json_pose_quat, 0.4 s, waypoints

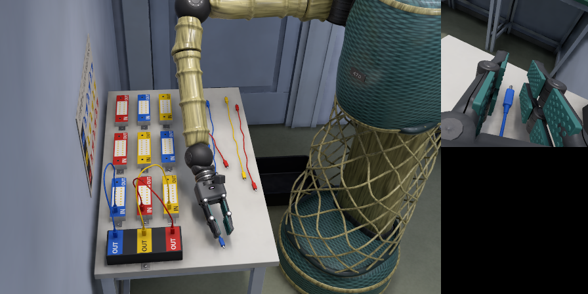R 797 103 55, 25 89 -39, 96 -27 0, 26. Camera 1385 810 1219, -46 -58 -68, -81 59 4
{"arm": {"position": [0.797, 0.103, 0.055], "rotation": [0.336, -0.663, -0.503, -0.440], "gripper": 0.026}}

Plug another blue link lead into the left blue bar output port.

{"arm": {"position": [0.800, 0.100, 0.031], "rotation": [0.323, -0.676, -0.500, -0.435]}}
